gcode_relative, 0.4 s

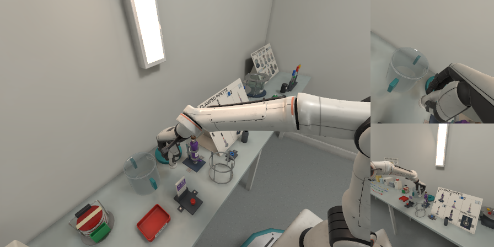R 634 246 130, -1 0 -100, 99 16 -1, 16, tips 21 49 175, 34 85 177, 8 88 177, -14 62 79, -31 60 72. Base. Camera 159 446 702, 68 -42 -60, -57 -81 -9

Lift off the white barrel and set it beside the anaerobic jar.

G91 G1 X-0.1 Y3.0 Z-57.8 A0.0 B0.1 C-0.4 S1.3
M100 (thumb) 0.1 -1.3 0.9
